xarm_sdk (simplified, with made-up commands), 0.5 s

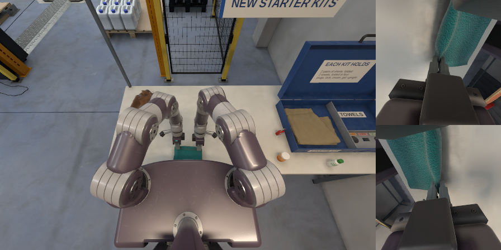R 329 -73 832, -36 0 -93, 93 -1 -36, 10. L 338 64 832, -35 0 -94, -94 1 35, 7. Base. Head 0 62. Camera 8 0 1761, 47 0 -88, 0 -100 0
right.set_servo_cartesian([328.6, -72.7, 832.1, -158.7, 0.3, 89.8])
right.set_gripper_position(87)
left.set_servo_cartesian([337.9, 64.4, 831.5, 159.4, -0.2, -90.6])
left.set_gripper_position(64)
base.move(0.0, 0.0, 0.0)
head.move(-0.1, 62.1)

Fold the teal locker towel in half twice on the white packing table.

right.set_servo_cartesian([332.7, -73.2, 831.0, -149.7, 0.3, 89.8])
right.set_gripper_position(54)
left.set_servo_cartesian([341.0, 65.2, 830.3, 150.6, -0.3, -90.1])
left.set_gripper_position(39)
base.move(0.1, -0.1, 0.0)
